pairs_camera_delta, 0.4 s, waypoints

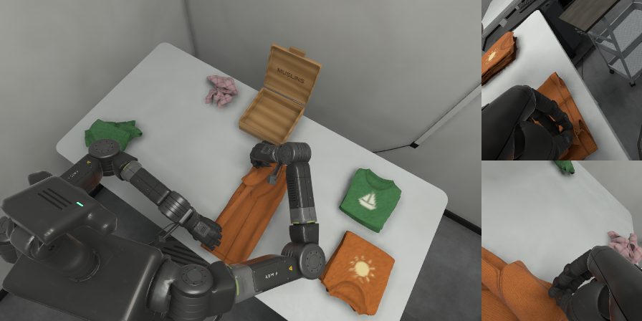R 70 17 1081, 1 41 91, -83 -50 23, 0, tips 15 51 120, 24 52 125, 4 56 126, -13 49 121, -27 50 110. L -111 275 1006, 1 40 91, -84 -50 23, 0, tips 19 -47 121, 23 -60 126, 5 -51 123, -12 -50 122, -28 -52 110. Base. Camera 1072, -1 -41 -91

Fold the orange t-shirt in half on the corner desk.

R: position x=-29 y=-22 z=-13 rotation rx=-0.2 ry=+0.0 rz=+0.0 thumb thumb_x=+3 thumb_y=+18 thumb_z=-10 index index_x=-4 index_y=-14 index_z=-6 middle middle_x=+0 middle_y=-11 middle_z=-5 ring ring_x=+0 ring_y=+0 ring_z=+0 little little_x=+0 little_y=+0 little_z=+0 | L: position x=-11 y=-9 z=-3 rotation rx=+0.0 ry=-0.1 rz=+0.1 thumb thumb_x=+1 thumb_y=-22 thumb_z=-12 index index_x=-3 index_y=+20 index_z=-8 middle middle_x=+0 middle_y=+4 middle_z=-2 ring ring_x=+0 ring_y=+0 ring_z=+0 little little_x=+0 little_y=+0 little_z=+0 | base forward=+0 left=+0 turn_left=+0.0
